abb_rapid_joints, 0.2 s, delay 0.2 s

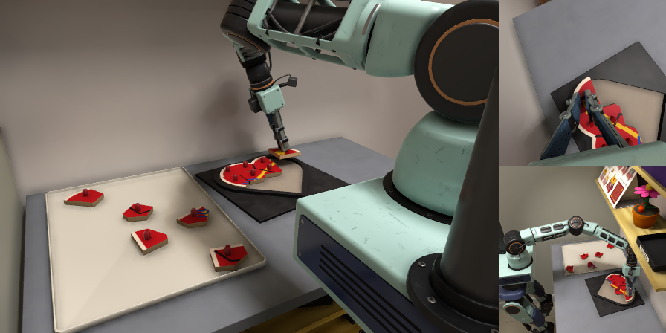R joints -15 84 -62 53 45 65 73, 668 -195 853, -7 -36 -93, -99 14 2, 12. Torso joints 409. Base. Camera -178 370 1227, 80 -43 -41, -47 -88 2
MoveAbsJ [-14.8,83.5,-61.7,52.8,44.6,65.2,73.3], vmax, fine, tool0;
g_MoveTo 12.1;
Set_torso [409.2];
Set_base [0.0,0.0,0.0];

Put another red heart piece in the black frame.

MoveAbsJ [-14.2,83.9,-61.6,52.0,44.8,65.3,74.4], vmax, fine, tool0;
g_MoveTo 6.5;
